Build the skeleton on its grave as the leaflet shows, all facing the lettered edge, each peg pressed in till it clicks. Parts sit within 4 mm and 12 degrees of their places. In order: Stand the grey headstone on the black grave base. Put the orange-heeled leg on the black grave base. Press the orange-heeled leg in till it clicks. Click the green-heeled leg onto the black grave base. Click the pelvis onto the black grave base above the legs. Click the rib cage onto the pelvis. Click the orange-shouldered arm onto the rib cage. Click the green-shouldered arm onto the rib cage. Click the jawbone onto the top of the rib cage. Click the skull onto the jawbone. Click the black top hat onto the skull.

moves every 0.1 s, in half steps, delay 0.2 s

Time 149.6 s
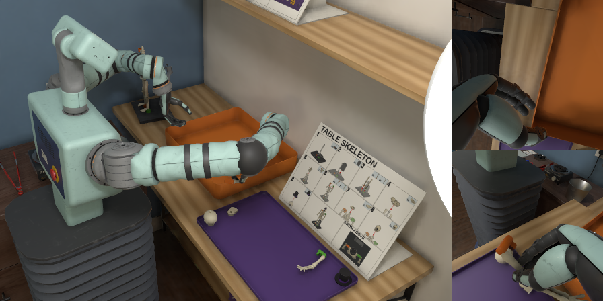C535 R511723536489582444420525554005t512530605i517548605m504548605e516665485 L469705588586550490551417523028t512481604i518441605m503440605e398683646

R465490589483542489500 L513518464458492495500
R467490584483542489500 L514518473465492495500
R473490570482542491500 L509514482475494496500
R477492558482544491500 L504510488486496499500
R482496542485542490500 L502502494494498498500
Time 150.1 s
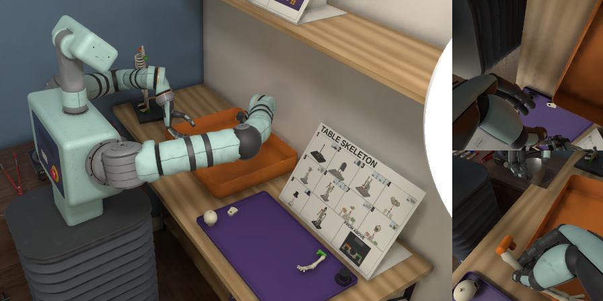C535 R502720561472573437447543573005t512530605i517548605m504548605e513666503 L473709577589542481545431557028t512481604i518441605m503440605e396700643

R489498527486536492500 L500498497498500499500
R493498515489526494500
R495496506492516497500
R497496500497508498500
R498498499
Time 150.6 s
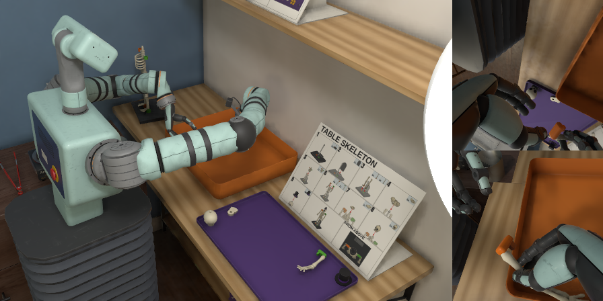C535 R499719570458567439474556579005t512530605i517548605m504548605e511666507 L473710577589540480544434561028t512481604i518441605m503440605e396702642

hold
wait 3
L500498497
R498498496 L501498496
hold
hold
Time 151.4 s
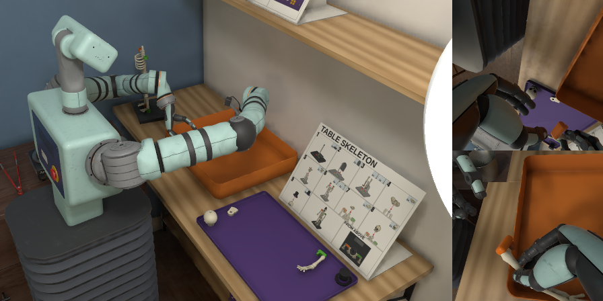C535 R499719570456566439478557579005t512530605i517548605m504548605e511666507 L474711576589540480544434561028t512481604i518441605m503440605e396702642

hold
L511502496500498500500
L526510493497496500500
L540516488496494499500
L546518488497494500500
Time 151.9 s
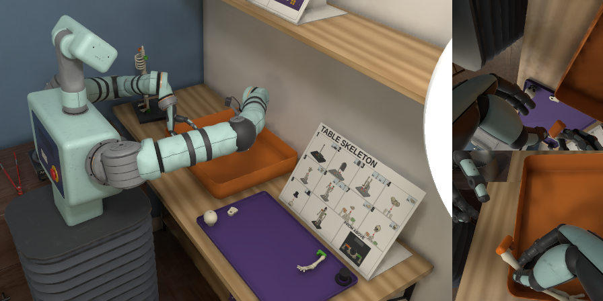C535 R499719570456566439478557579005t512530605i517548605m504548605e511666507 L477712576589540481543434562028t512481604i518441605m503440605e398703640

L543516488497496500500
L535514492
L522508495
R497496498 L511502496
hold
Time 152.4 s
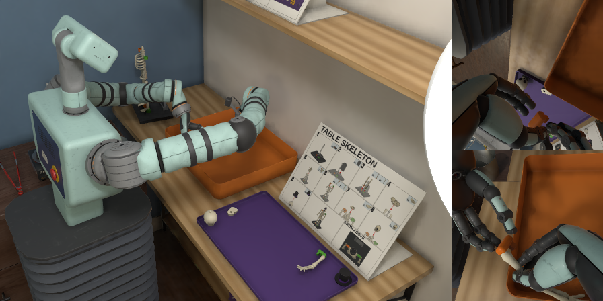C535 R499719570456566439478557579005t512530605i517548605m504548605e511666507 L488717573590540482542436565028t512481604i518441605m503440605e405707635

L500498497
Lt500497500i500503500m500502500
Lt500495500i500505500m500504500
Lt500495500i500506500m500504500
Lt500495500i500506500m500504500
Lt500496500i500506500m500504500
